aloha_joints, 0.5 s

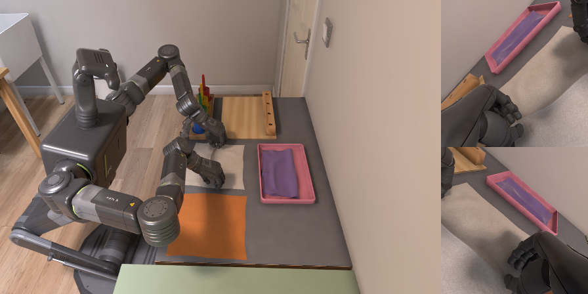R joints 109 18 -97 118 53 -82 96, 464 42 15, 1 6 -100, 98 19 2, 15, tips 15 31 124, 21 63 126, 4 61 125, -13 63 122, -27 65 109. L joints 131 68 -122 138 53 -67 75, 450 246 15, 2 5 -100, -100 5 -1, 6, tips 15 -37 124, 21 -57 125, 4 -59 125, -12 -54 121, -28 -56 109. Torso joints 135. Base. Camera 633 -726 891, -12 73 -67, 99 14 -4
[2.286, 1.179, -2.136, 2.403, 0.931, -1.173, 1.310, 0.06, 0.015, -0.037, 0.124, 0.021, -0.057, 0.125, 0.004, -0.059, 0.125, -0.012, -0.054, 0.121, -0.028, -0.056, 0.109, 1.899, 0.309, -1.688, 2.064, 0.928, -1.424, 1.667, 0.16, 0.015, 0.031, 0.124, 0.021, 0.063, 0.126, 0.004, 0.061, 0.125, -0.013, 0.063, 0.122, -0.027, 0.065, 0.109, 0.135, 0.000, 0.000, 0.000]

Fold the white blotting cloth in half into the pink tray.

[2.285, 1.179, -2.138, 2.403, 0.929, -1.174, 1.311, 0.10, 0.015, -0.034, 0.125, 0.021, -0.059, 0.125, 0.004, -0.059, 0.125, -0.012, -0.059, 0.121, -0.027, -0.061, 0.109, 1.917, 0.295, -1.679, 2.047, 0.960, -1.444, 1.644, 0.30, 0.015, 0.026, 0.125, 0.021, 0.066, 0.126, 0.003, 0.070, 0.126, -0.013, 0.066, 0.122, -0.027, 0.068, 0.109, 0.135, 0.000, 0.000, 0.000]
